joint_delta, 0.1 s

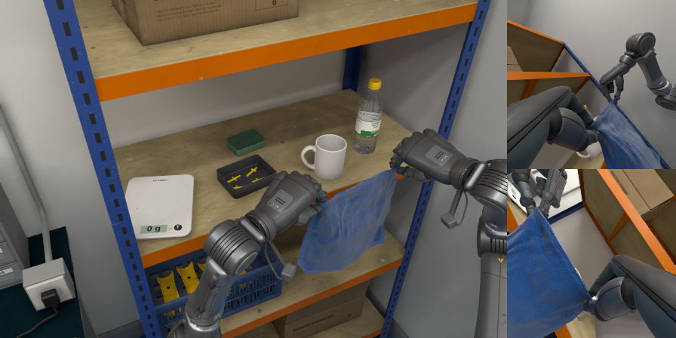R joints 84 67 119 64 -110 17, 547 -375 1078, 66 -21 -72, 73 39 56, 0, tips 17 45 148, 20 62 150, 7 54 75, -12 51 66, -26 50 60. L joints 88 3 106 52 -85 13, 537 -161 1067, 32 -71 -63, -16 61 -77, 0, tips 18 -45 149, 20 -62 150, 7 -53 75, -12 -51 66, -26 -50 60. Torso joints 280. Camera -6 252 1682, 71 -34 -62, -45 -89 -2

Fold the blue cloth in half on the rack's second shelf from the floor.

R491505507503507506500t502513495i502486495m500499500r500500500l501500501 L494497506498498499500t501486496i502514495m500500501r500500500l500500500 T473
